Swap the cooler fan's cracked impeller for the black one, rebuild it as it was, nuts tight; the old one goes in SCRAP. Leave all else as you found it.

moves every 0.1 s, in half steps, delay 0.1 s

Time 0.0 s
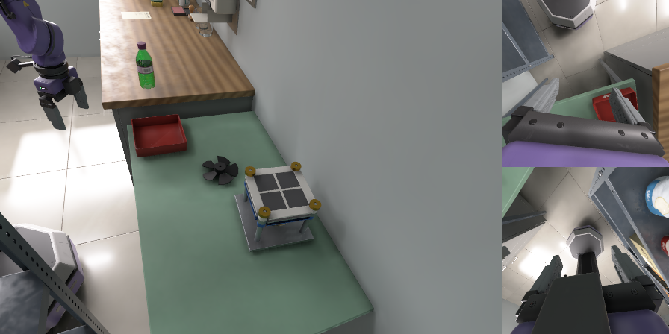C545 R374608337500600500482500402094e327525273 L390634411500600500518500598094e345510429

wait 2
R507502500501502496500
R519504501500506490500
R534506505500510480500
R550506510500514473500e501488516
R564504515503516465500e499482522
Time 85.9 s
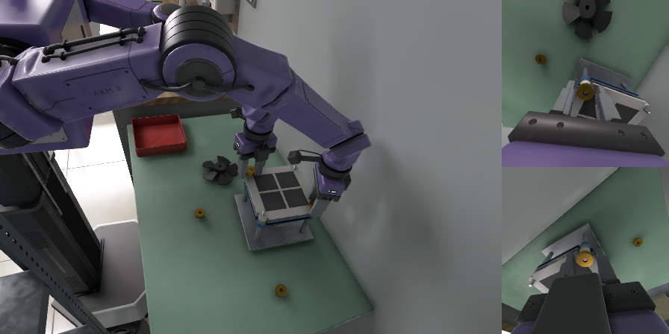C545 R557641356499600500483500401040e487543338 L516641380499600500594500534040e458574439

R500498500500640500500 L500500500500638500500e499516502
R499498502500640500500 L500500500500638500500
R499500502500638500500 L500500500500638500500
R499500502500638500500 L502498501500638500500e496516505
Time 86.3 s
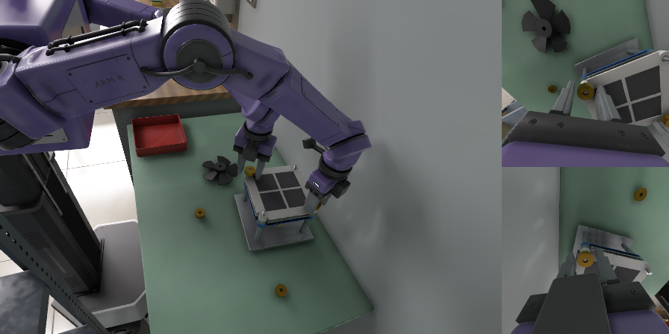C545 R557641356499600500424500435040e487543344 L516642380500600500594500467040e457577439

R500500500500630500500 L499500502500632500500
R500500500500594500500 L499500502500596500500
R500500500498552499500
L500500500500520500500
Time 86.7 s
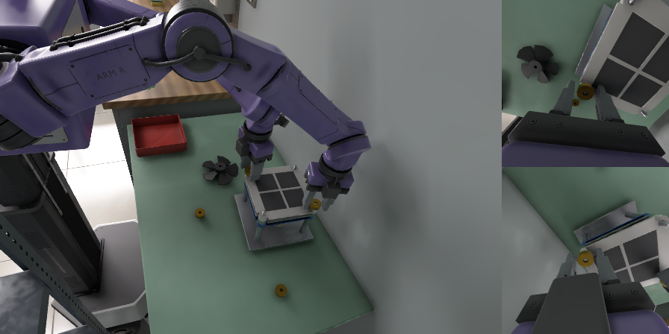C545 R557641356499600501400499502040e486543349 L516641380500600500549500413040e457579439

R500500500500504500460 L500500500500506500460
hold
hold
R500498500500500500500
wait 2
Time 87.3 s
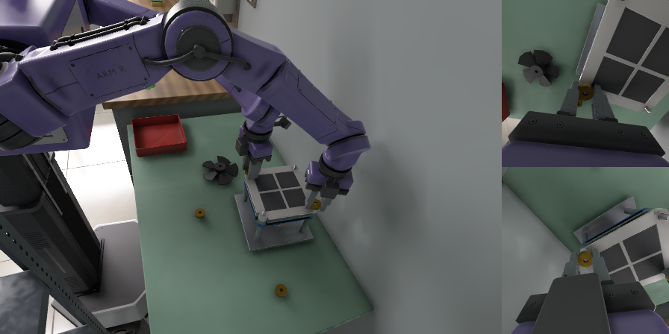C545 R557641356500600500401500510027e486543350 L516641380500600501541500409027e457579439

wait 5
R500498500500456500500 L500500500500456500500
R500498500500412500500 L500500500500412500500e500494497
R500498500500378500500 L500500500500376500500
R500498500500366500500 L500500500500364500500
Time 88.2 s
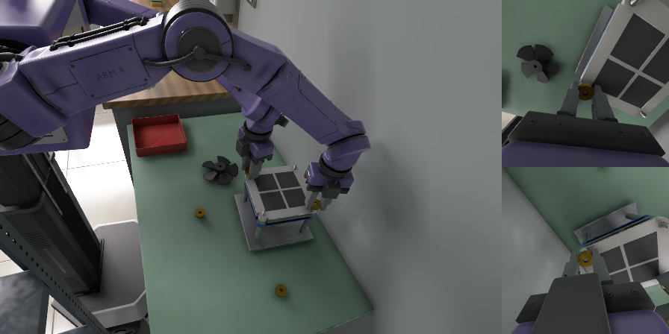C545 R557641356500600500400500492027e486543348 L516641380500600501557500418027e457578439

R498498499500362500500 L500500500500362500500e501488498
R498498499500362500500 L500500500500362500500
R498498499500362500500 L500500500500362500500
R498498499500362500500 L500500500500360500500e501488498
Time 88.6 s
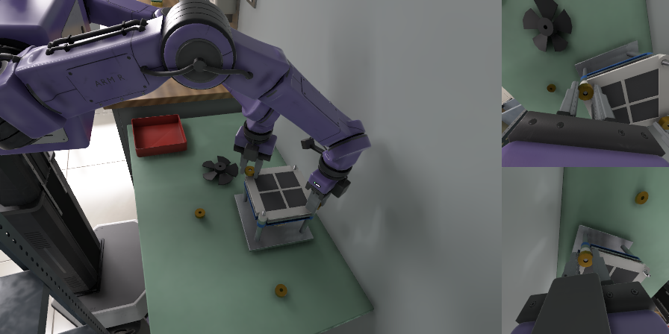C545 R557641356500600500434500425027e487543343 L516641380500600500598501480027e458576439

R498498499499360502500 L500500500500360500500
R498498499499360502500 L500500500500360500500
R498498499499360502500 L500500500500362500500e500488500
R498498499499362502500 L500500500500362500500
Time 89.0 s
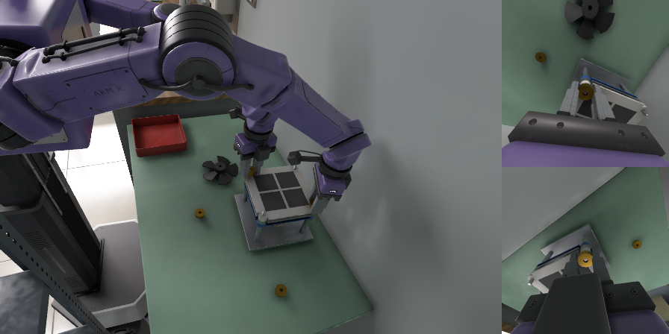C545 R557641356500600500496500400027e487543338 L516641380499600500588501547027e458573439

R497498498499362502500 L498500499500362500500
R497498498499362502500 L498500499500360500500e501482496
R497498498499362502500 L498500499500360500500
R497498498500360500500 L498500499500360500500e501486496
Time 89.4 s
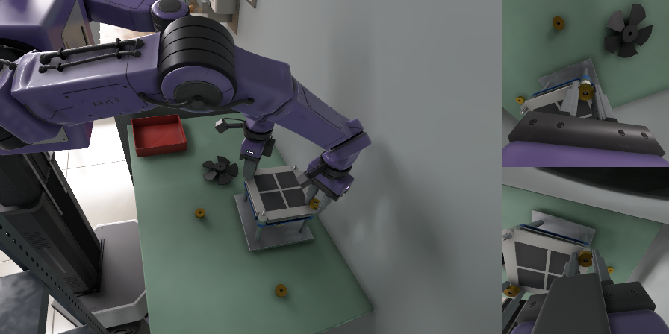C545 R557641356500600500575500434027e488545332 L516641380500600500520500598027e458571438

R498498496500362500500 L498500499500362500500
R500498497500362500500 L500500500500362500500
R500498497500362500500 L500500500500362500500e499482492
R500498497500368500500e500520466 L500500500500368500500
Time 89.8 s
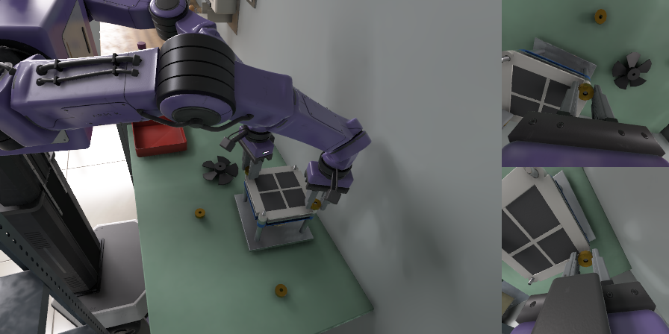C545 R557641356500600500600500506027e488548327 L516641380500600499445500583027e458568438

R500498497498404499500 L500500500500404500500
R500498497498446499513 L500500500500446500513
hold
hold
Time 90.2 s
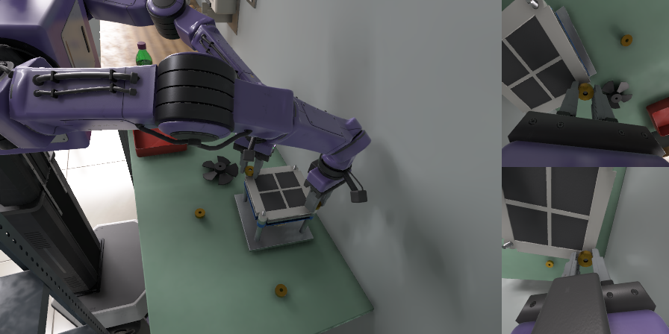C545 R557641356500600500580500559027e489550323 L516641380500600500408500540027e457565437

hold
R499500502500508500500 L500498500500508500500
R500500500500544500500 L498498499500544500500
R500500500502586501500 L498500499500586500500e502516507
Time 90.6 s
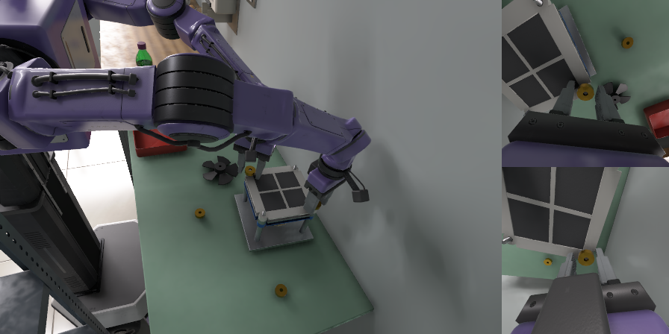C545 R557641355501600500578500563040e488550322 L516641380500600500407500536040e457565437

R500500500502620501500 L497500500500620500500
R499498502500634500500 L499500502500634500500
R499498502500638500500 L500500503500638500500
R500498500500638500500 L502500501500638500500e499522504
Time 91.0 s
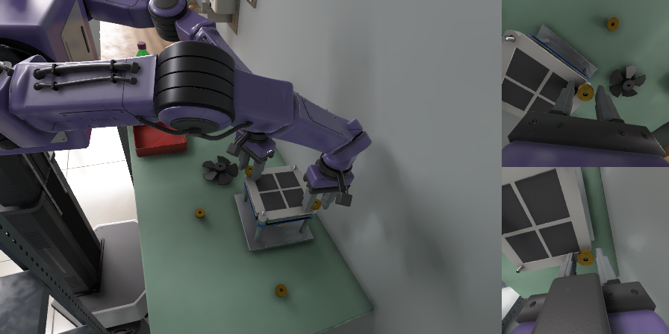C545 R557641356500600500599500512040e488548326 L516641380500600500440500580040e458568438

R500498500500638500500 L500500500500638500500
R500500500500638500500 L500500500500638500500
R500500500500638500500 L500498500500638500500e499520504
R500500500500638500500 L500500500500640500500
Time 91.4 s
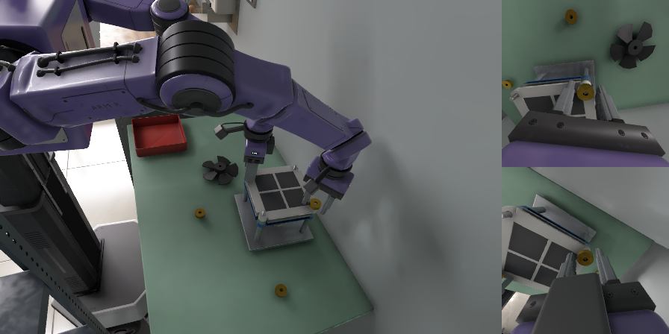C545 R557641356500600500584500446040e488545332 L516641380500600500504501600040e458571438

R500498500500638500500 L499500502500640500500
R500498500500640500500e497492528 L500500500500638500500
R500498500500640500500 L500500500501638498500e499516502
R500500500500638500500 L500500500500638500500
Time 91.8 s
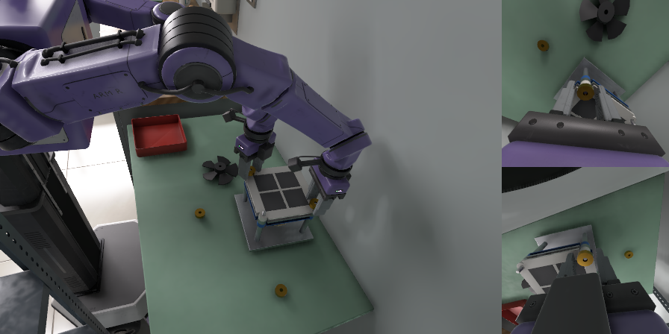C545 R557641356500600500522500402040e487543338 L516641380499600500574501568040e458573439

R499502502500638500500 L500500500500640500500
R499500502500638500500 L500500503500638500500e498514506
R499498502501638498500 L500500500500638500500
R500498500501638498500 L499500502500638500500e499518502
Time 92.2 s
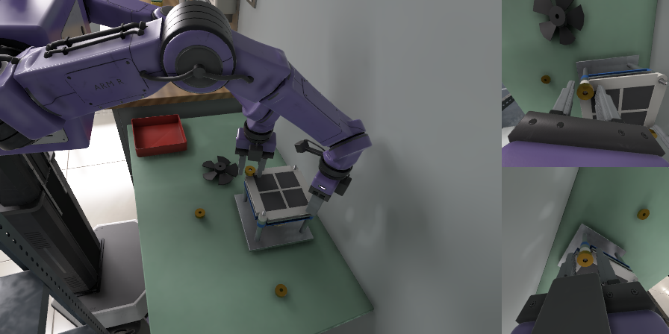C545 R557641356499600500438499421040e487543343 L516641380499600500599501486040e458576439

R500498500500638500500 L500498500500640500500
R500500500500632500500 L500500500498632499500
R500500500500596500500 L500500500498596499500
hold
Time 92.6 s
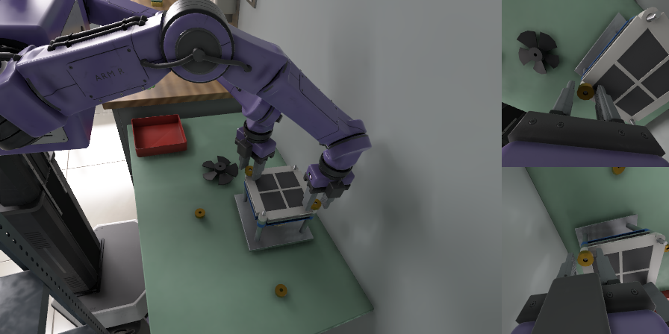C545 R557641356500600500402500478040e486542348 L516641380499600501568501427040e457578439

hold
R500500500500504500460 L498500499501504498460
Le500510497
L500500500
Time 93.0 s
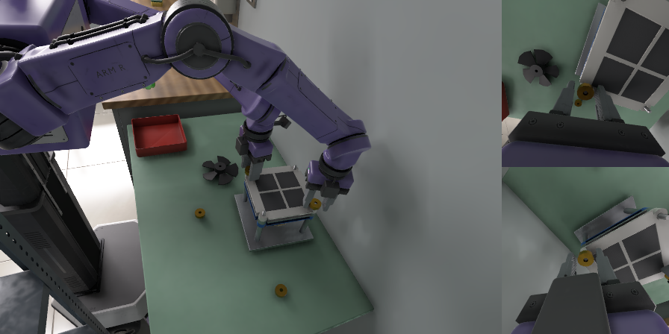C545 R557641356500600500401500510039e485543350 L516641380500600500541500409040e457578440

hold
L502500501500500500500
hold
hold
